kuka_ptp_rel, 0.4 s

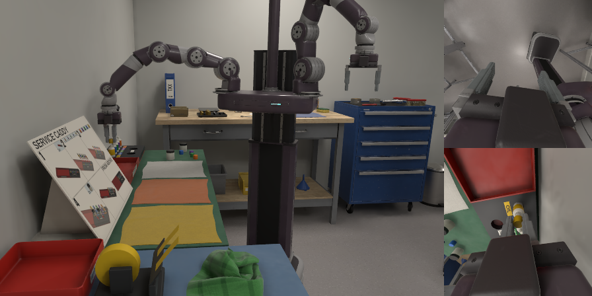R joints 54 72 -2 63 -1 47 -82, 369 -625 104, -1 0 -100, 46 -89 0, 20. L joints 56 -13 22 120 0 50 -57, 202 403 355, 0 1 -100, -1 -100 -1, 94. Torso joints 844. Base. Camera 1664 392 431, -91 -34 -22, -35 94 1

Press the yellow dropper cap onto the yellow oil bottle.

R: PTP_REL {A1 0.24, A2 0.57, A3 0.22, A4 -0.29, A5 0.55, A6 -0.70, A7 -0.61}
R: GRIP(0.1)
